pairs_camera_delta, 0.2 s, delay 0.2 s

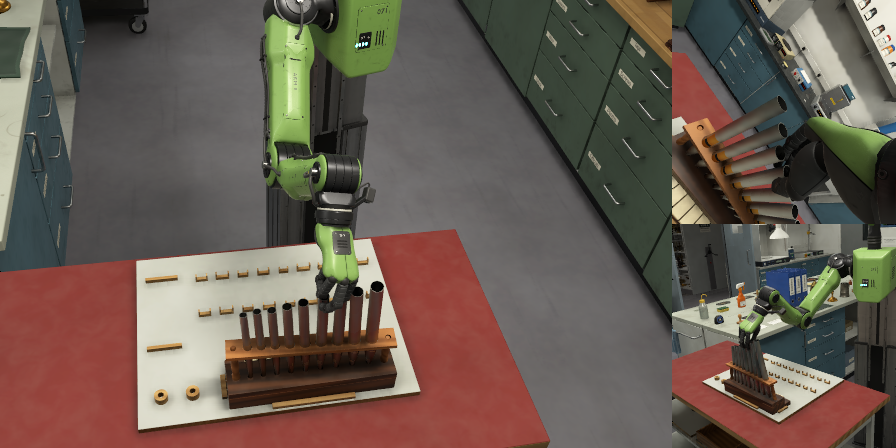R -18 132 1312, -37 76 54, 37 65 -66, 14, tips 15 29 125, 25 57 126, 7 59 125, -10 40 60. Base. Camera 2167, 6 -73 -68

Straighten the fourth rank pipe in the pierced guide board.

position x=+2 y=-4 z=+3 rotation rx=-0.5 ry=-2.5 rz=-0.5 grip=-14 thumb thumb_x=+0 thumb_y=+9 thumb_z=-2 index index_x=-1 index_y=-4 index_z=-1 middle middle_x=+0 middle_y=-4 middle_z=-2 ring ring_x=+0 ring_y=+1 ring_z=+0 | base forward=+0 left=+0 turn_left=+0.0
